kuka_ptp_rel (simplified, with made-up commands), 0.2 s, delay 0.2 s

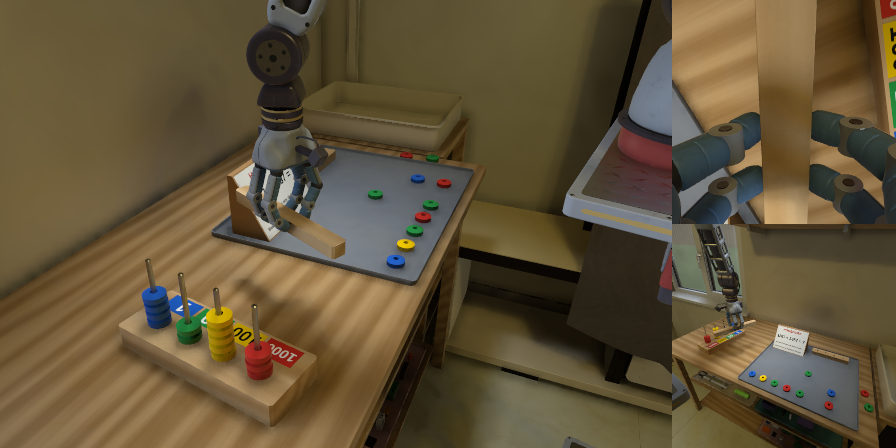R joints -26 51 105 -2 25 -50, 658 235 180, 0 -1 -100, 21 98 -1, 22, tips 18 -17 146, 18 21 146, -18 20 146, -18 -18 146. Torso joints 578. Base. Camera 178 822 587, 48 -73 -49, -83 -55 1

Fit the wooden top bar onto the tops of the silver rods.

PTP_REL {A1 -3.80, A2 1.84, A3 -5.63, A4 -0.44, A5 3.64, A6 0.05}
GRIP(7.4)
